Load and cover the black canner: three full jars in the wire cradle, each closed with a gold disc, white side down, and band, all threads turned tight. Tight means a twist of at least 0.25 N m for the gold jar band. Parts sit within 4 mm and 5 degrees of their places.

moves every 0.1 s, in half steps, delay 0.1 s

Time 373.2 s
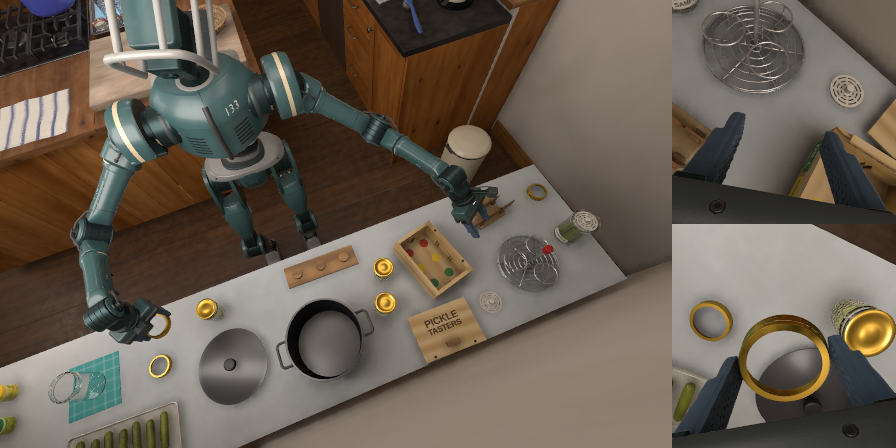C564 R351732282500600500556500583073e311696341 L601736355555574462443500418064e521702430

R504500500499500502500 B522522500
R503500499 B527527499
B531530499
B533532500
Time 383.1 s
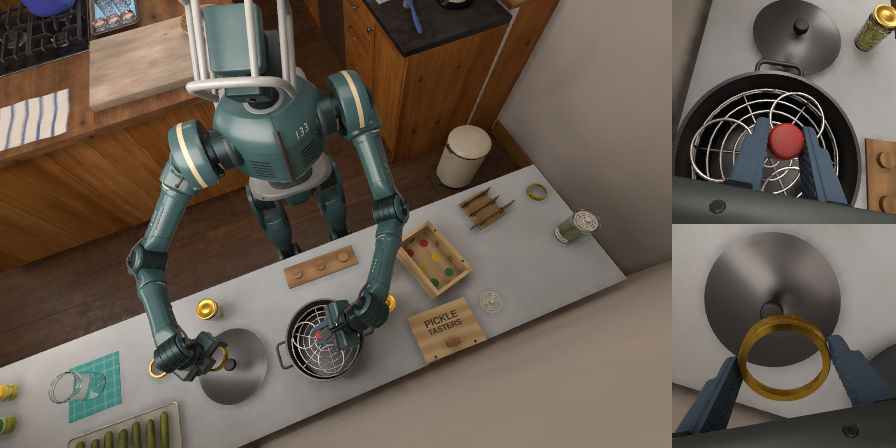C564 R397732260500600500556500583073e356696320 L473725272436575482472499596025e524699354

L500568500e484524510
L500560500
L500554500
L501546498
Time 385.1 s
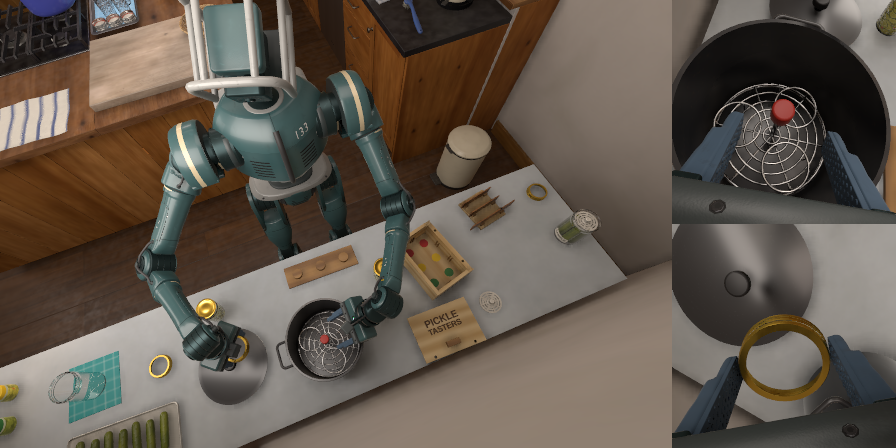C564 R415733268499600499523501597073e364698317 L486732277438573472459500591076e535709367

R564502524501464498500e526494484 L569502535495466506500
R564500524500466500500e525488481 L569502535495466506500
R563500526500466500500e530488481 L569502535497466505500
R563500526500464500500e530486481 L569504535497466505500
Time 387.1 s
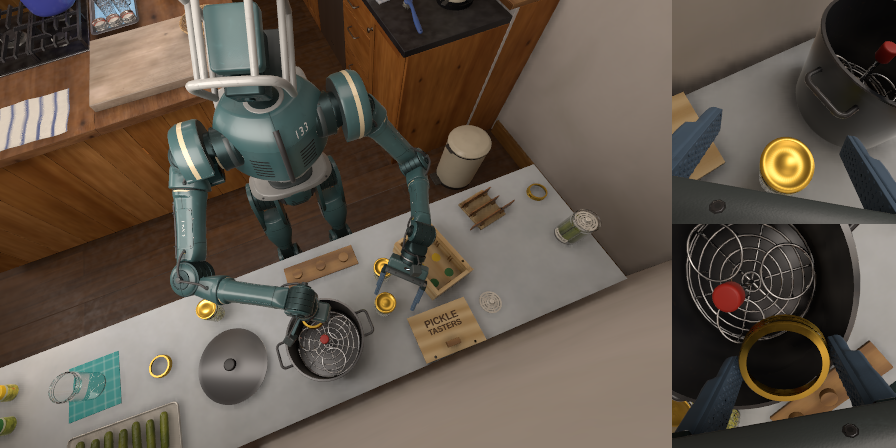C564 R466734288501600500400501503073e394688305 L527736298467563430409500543101e550720409

R501500498500402500500
R500498500500402500500
R498498499500402500500
R500500500500402500500
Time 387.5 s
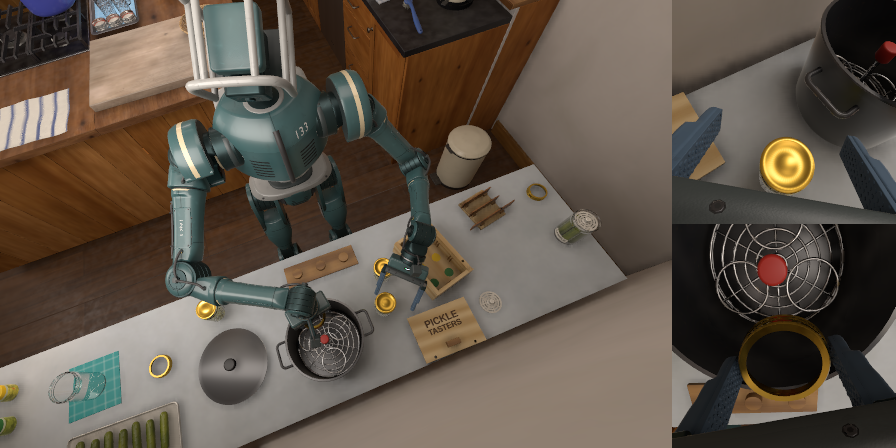C564 R466733288500600500425500434073e394684304 L527736298467563430409500543101e550720409

R500500500500402500500
R500500500502404501500
R500500500502404501500
R500500500502402501500
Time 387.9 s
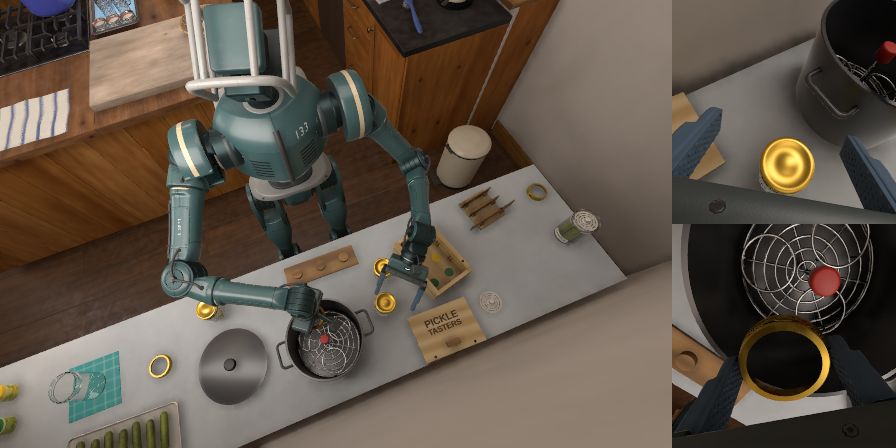C564 R466733288500600500490500401073e393681303 L527736298467563430409500543101e550720409

R500500500501402498500
R500500500501402498500
R500500500500402500500
R500500500502402501500
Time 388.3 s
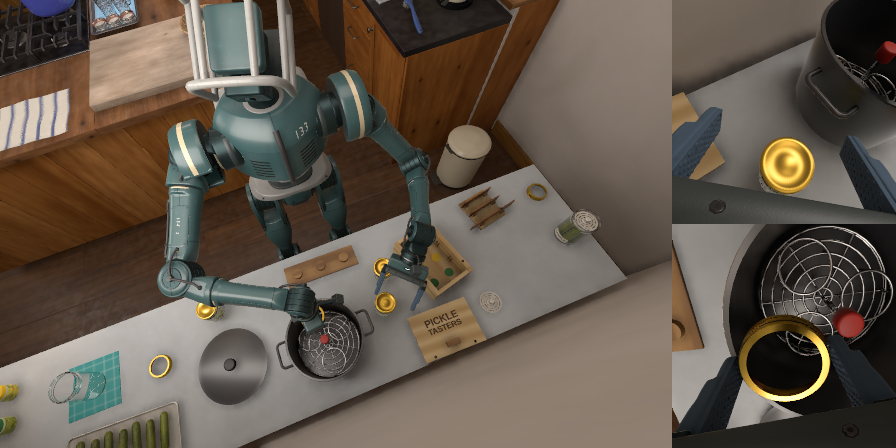C564 R466733288500600500560500420073e393678302 L527736298467563430410500543101e550720409

R500498500502402501500
R500500500500402500500
R500500500500402500500
R500500500500402500500
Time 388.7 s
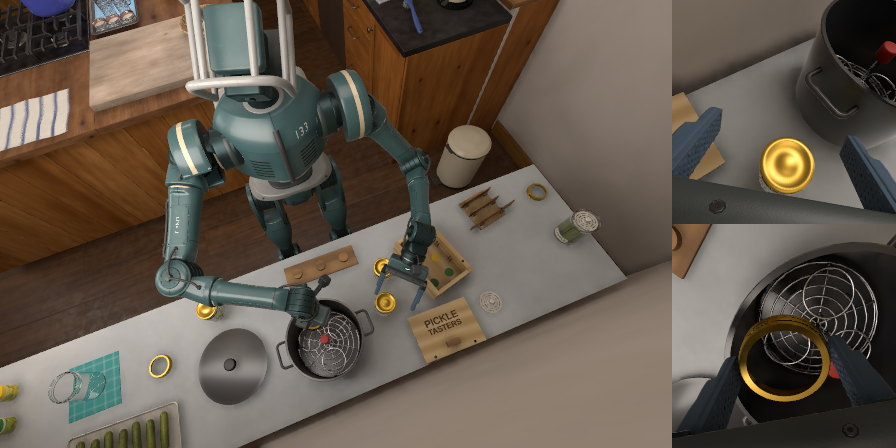C564 R467734288500600500599500483073e393676302 L527736298467563430409500543101e550720409

R500500500500402500500
R500500500500402500500
R498500499502402501500
R498500499502410501500
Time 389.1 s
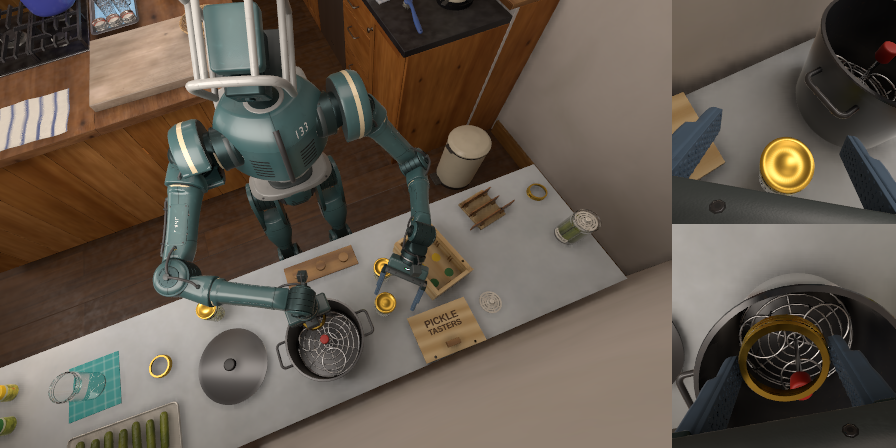C564 R466734288500600500584500555073e393674301 L527736298467563430410500543101e550720409

R501498498500444500500
hold
hold
R500502500500500500500
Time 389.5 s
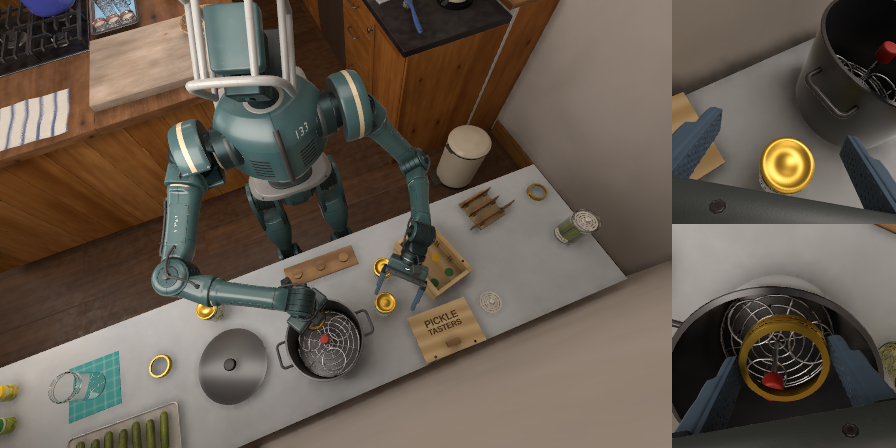C564 R466733288500600500560500580073e393673301 L527736298467563430409500543101e550720409

hold
hold
B500503500
B500507500
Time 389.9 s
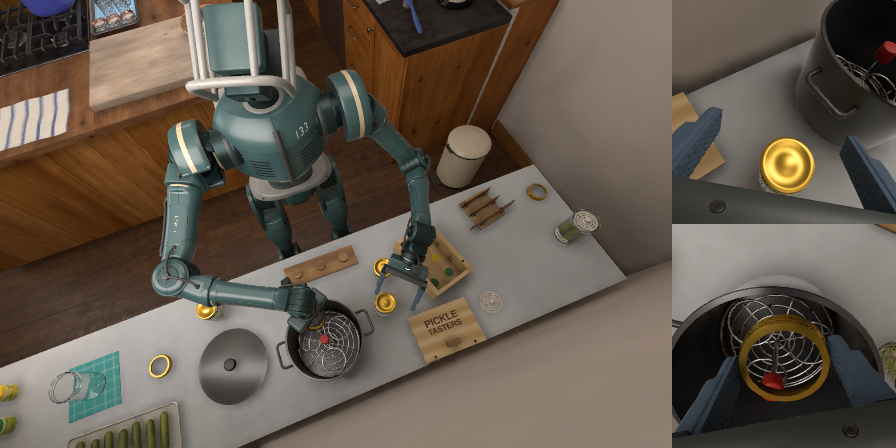C564 R467734288500600500560500580073e394674301 L527736298467563430409500543101e550720409

B500513500
B500518500
B500523501
B500527501
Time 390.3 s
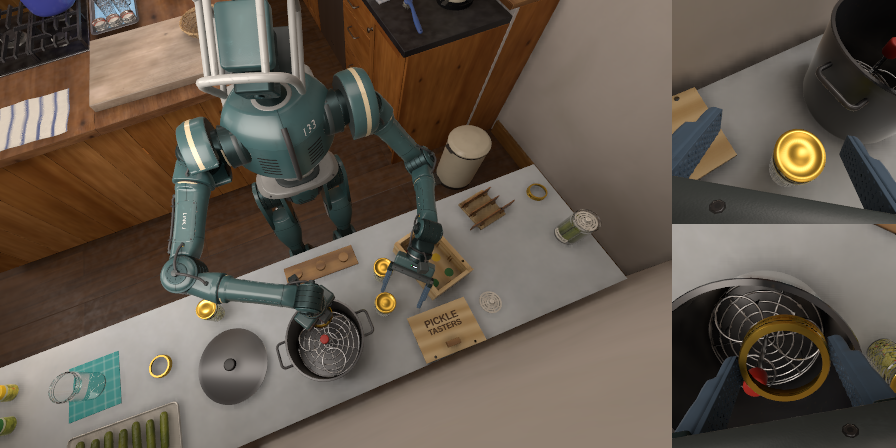C564 R474734290500600500560500580073e401674304 L534736301467563430409500542101e557720412

B500530500
B500533500
B500535501
B500535501
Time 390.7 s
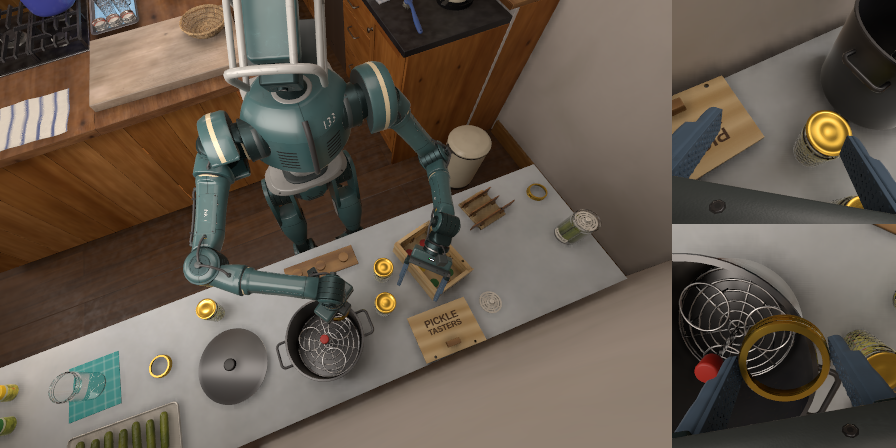C564 R488734295500600500560500580073e414674309 L548736306467563430409500542101e571720417

B500535500
B500535500
B500533501
B500530501
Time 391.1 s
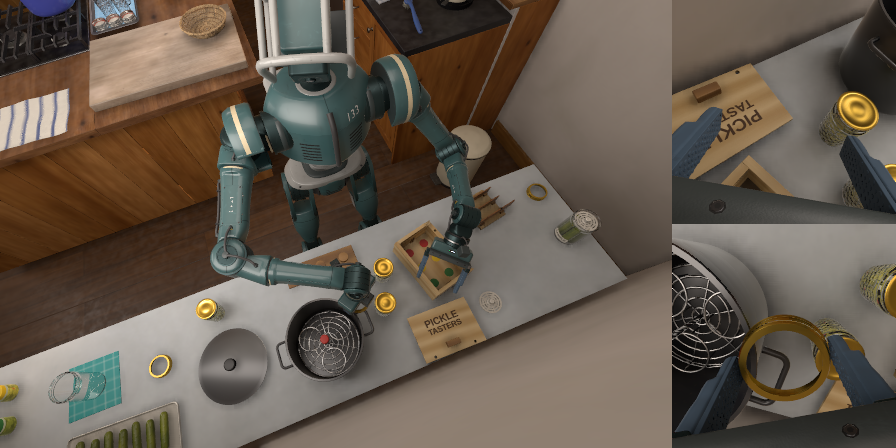C564 R502733301500600500560500580073e429674314 L563736311467563430409500542101e585720422

B500527500
L498500499 B500524500
B500519500
B500514500
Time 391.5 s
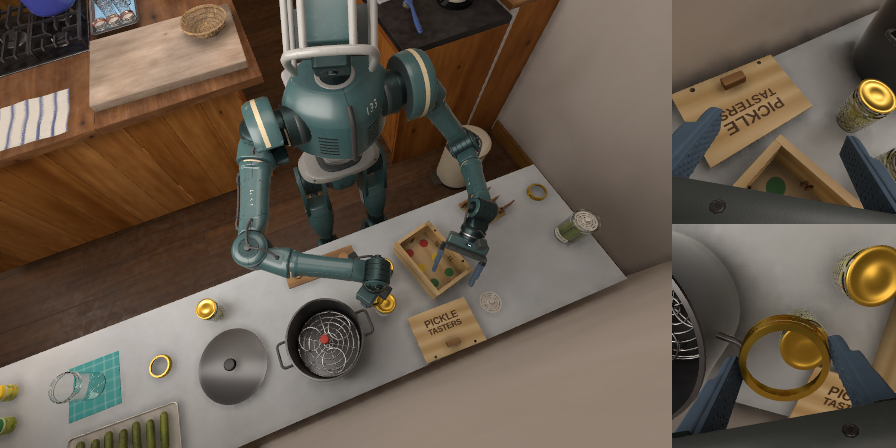C564 R513733305500600500560500580073e439674318 L573736315467563430409499542101e595720426

B500509500
hold
hold
hold
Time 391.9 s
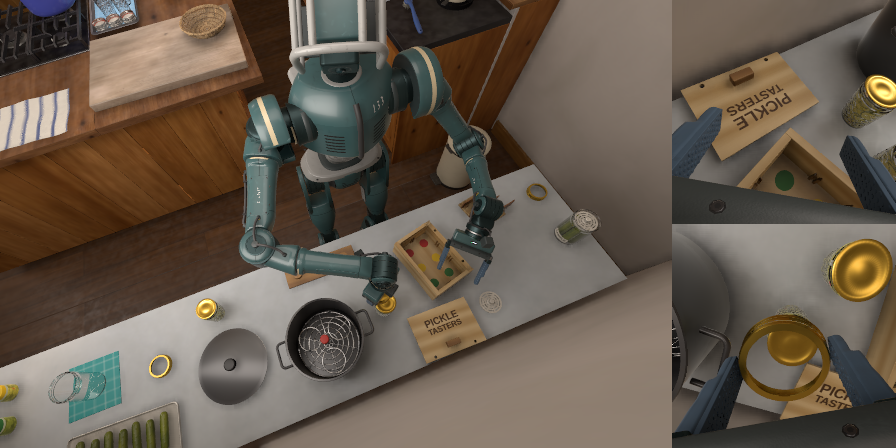C564 R515733305500600500560500580073e441674319 L575736316467563430409500542101e597720427

hold
hold
R500516500
R498530499
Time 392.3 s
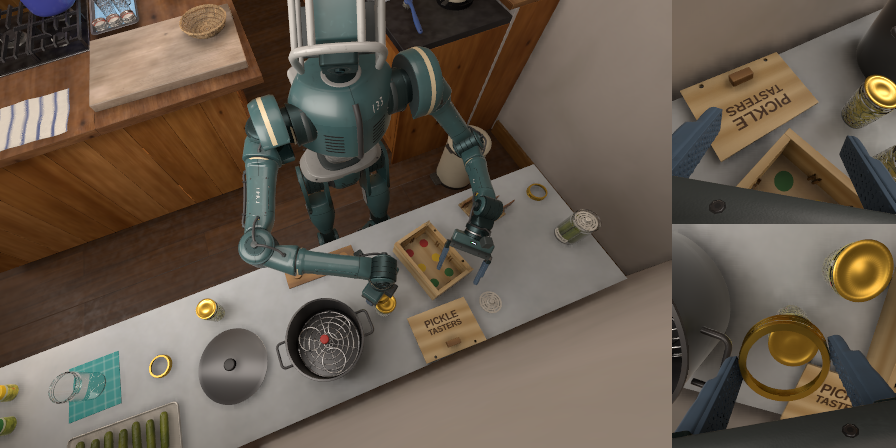C564 R514735305500600500560500580073e441674319 L575736316467563430409500542101e597720427

R498534499
R499528497
R501516498
R500504500
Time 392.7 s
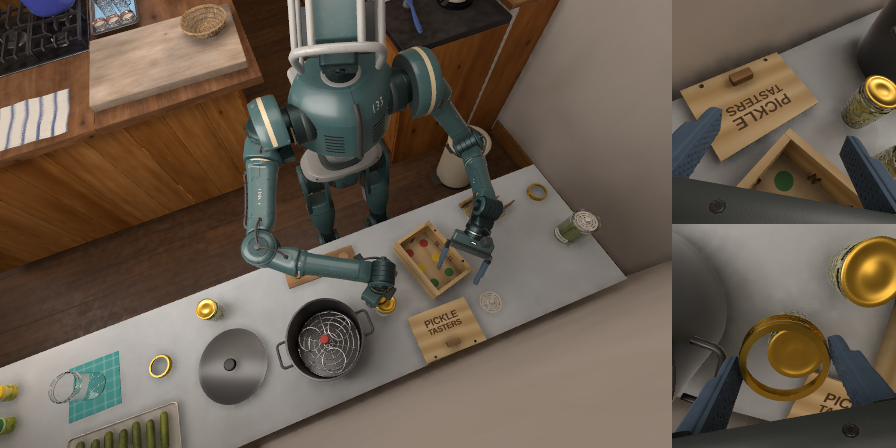C564 R514741305500600500560500580073e442677319 L575736316467563430409500542101e597720427

hold
hold
R515502492
R532506485
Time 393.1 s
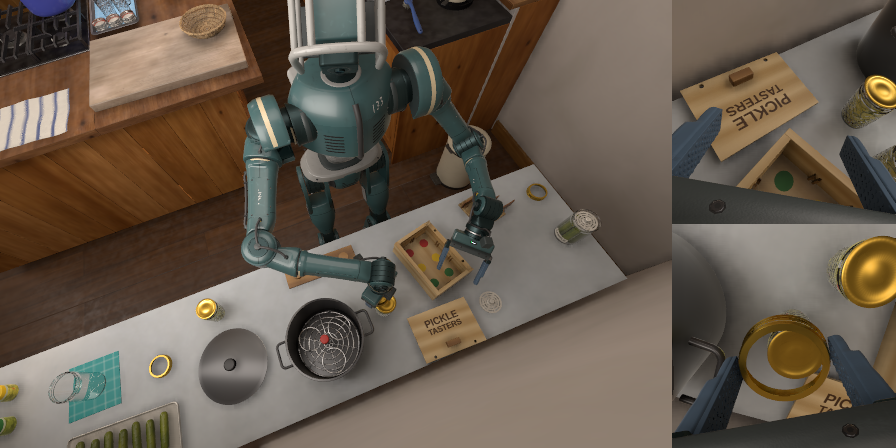C564 R515741304500600500560500580073e443677319 L575736316467563430409500542101e597720427

R534516486
R526528489
R513540493
R504544497
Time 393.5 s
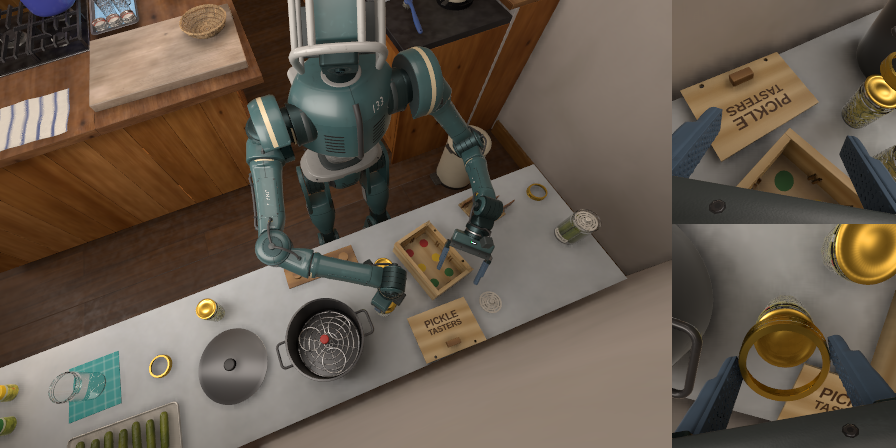C564 R521747302500600500560500580073e450680320 L575736316467563430409500542101e597720427

R500540500
R500532500
R500524500
R500518500
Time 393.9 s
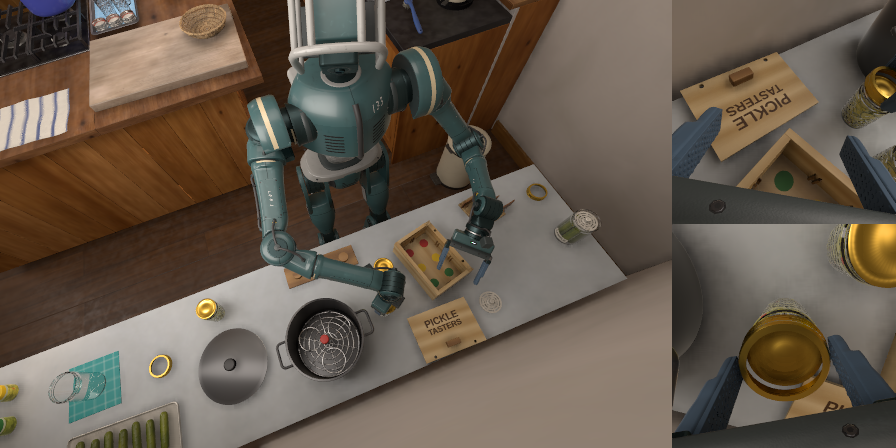C564 R521755302500600500560500580073e451683322 L575736316467563430409500542101e597720427

R500518500
R500518500500508500500
R502512501498544499500
R499506502498582499500
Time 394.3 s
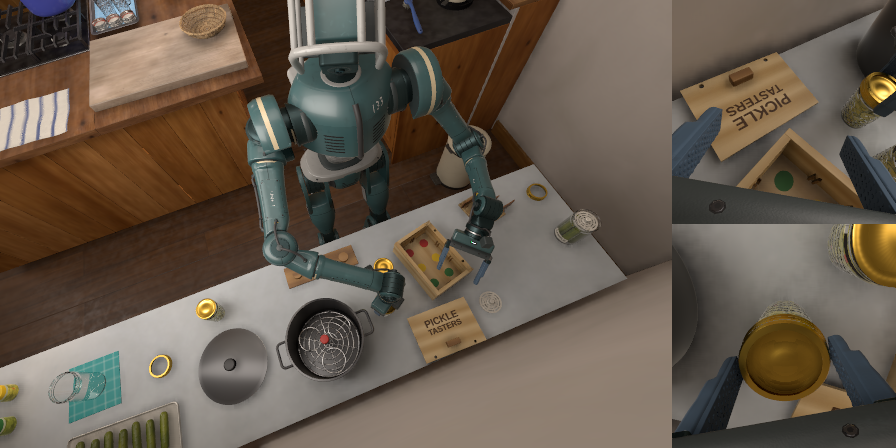C564 R521757302500600500571500571073e452685322 L575736316467563430409500542101e597720427

R499506502500600500500
R501506503500604500500
R501506503500606500500
R502508501500606500500
